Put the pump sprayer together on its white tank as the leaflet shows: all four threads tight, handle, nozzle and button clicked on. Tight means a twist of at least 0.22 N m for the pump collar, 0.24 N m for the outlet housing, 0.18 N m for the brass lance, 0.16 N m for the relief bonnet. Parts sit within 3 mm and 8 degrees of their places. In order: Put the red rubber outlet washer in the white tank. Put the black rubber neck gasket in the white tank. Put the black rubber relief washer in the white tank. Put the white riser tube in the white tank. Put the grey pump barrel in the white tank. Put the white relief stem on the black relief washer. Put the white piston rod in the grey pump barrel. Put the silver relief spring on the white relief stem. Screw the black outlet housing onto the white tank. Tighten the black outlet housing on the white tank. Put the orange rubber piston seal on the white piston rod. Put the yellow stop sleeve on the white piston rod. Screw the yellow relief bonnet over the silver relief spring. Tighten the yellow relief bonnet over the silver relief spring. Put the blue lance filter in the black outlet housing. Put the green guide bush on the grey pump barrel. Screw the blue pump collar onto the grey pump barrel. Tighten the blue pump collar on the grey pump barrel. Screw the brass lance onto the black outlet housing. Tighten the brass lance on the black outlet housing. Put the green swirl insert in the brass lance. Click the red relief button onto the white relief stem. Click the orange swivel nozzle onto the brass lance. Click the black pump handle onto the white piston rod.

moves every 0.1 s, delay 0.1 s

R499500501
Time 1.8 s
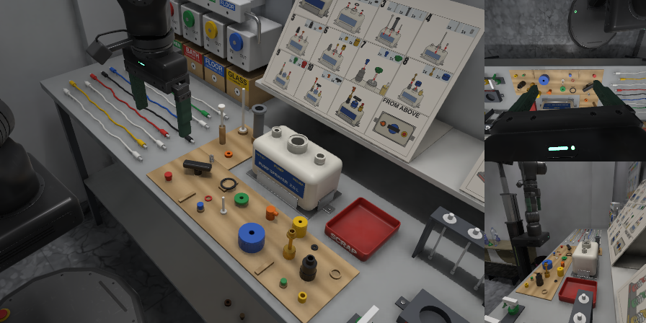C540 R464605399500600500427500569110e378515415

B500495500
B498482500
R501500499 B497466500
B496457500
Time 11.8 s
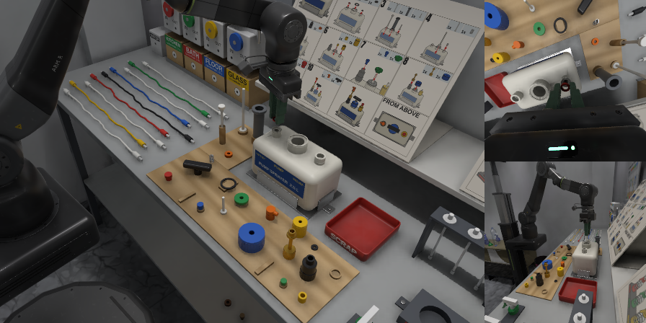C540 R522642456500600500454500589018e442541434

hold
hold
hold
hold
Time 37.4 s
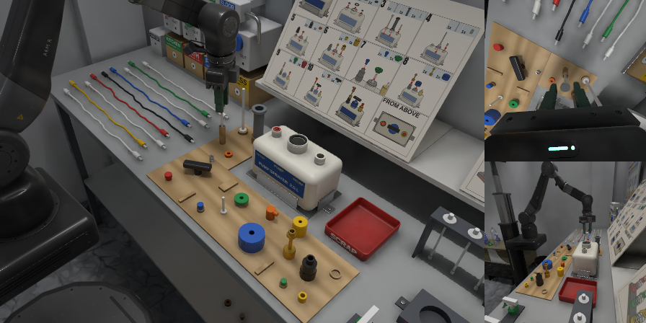C540 R486653485500600500527500596033e425536447

R499499499500500500493
R499499499500500500493
R499499500500500500493
hold
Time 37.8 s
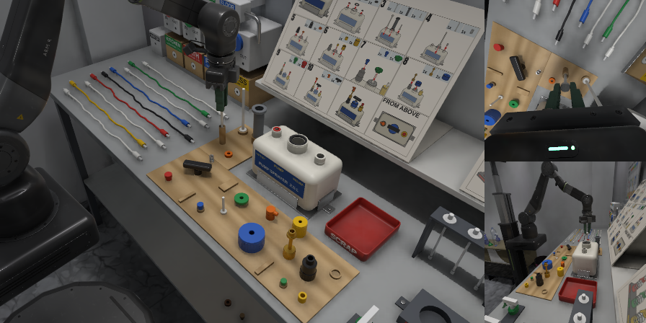C540 R486653485500600500527500596019e425536447

R499500499501500500493
hold
R499499499500500500500
hold
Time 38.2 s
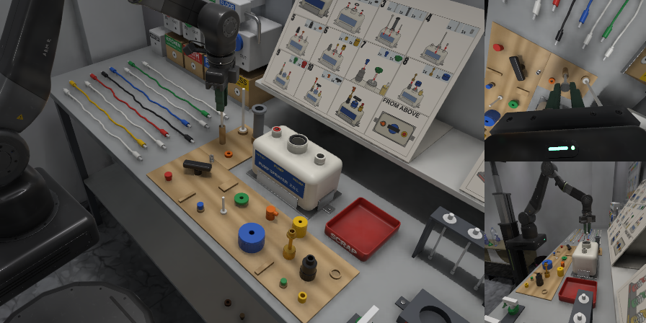C540 R486653485500600500527500596018e425536447

hold
R500487500
R500475500
R499468499
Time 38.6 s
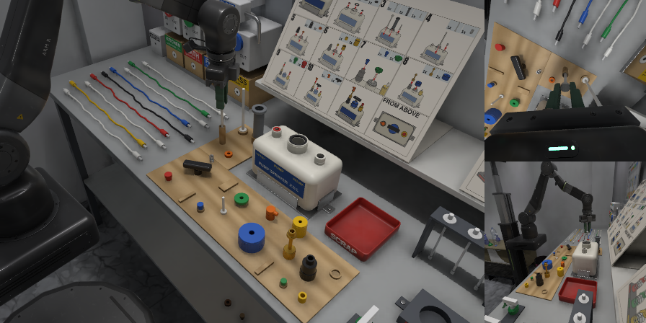C540 R486650485500600500527500596018e424535446

R499468499
R499468500
R500467499
R506463494
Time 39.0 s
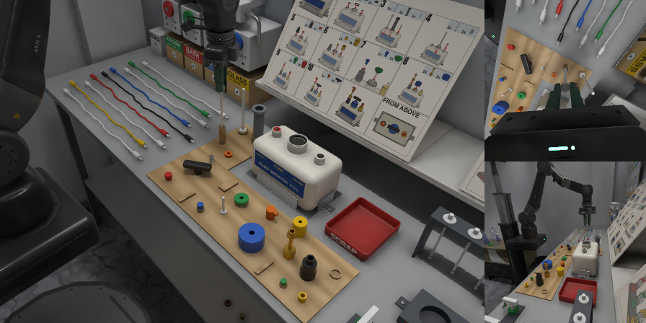C540 R486636485500600500527500596018e419531442

R515461487
R526468478
R536479470
R541486466
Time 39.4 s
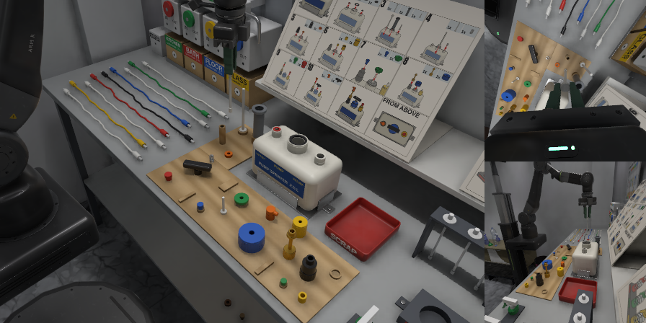C540 R496621476500600500527500596018e421529435

R542488465
R541489465
R540490466
R533491472
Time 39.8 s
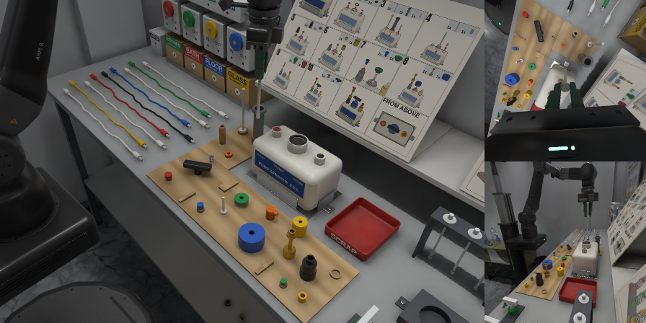C540 R512617463499600500527500596018e428532432

R525493479
R513495489
R503498496
hold
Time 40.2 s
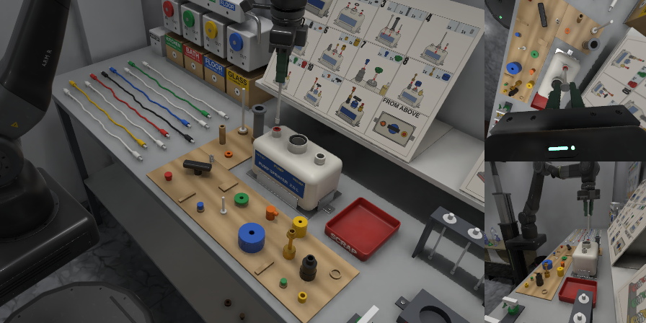C540 R522615456500600500527500596018e435535430

hold
hold
hold
hold
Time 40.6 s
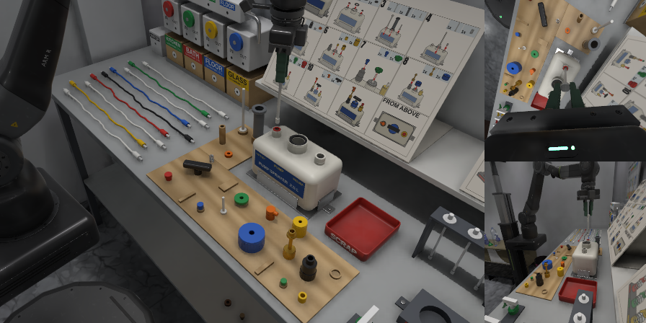C540 R522615456500600500527500596018e435535430

hold
hold
R498499500
hold
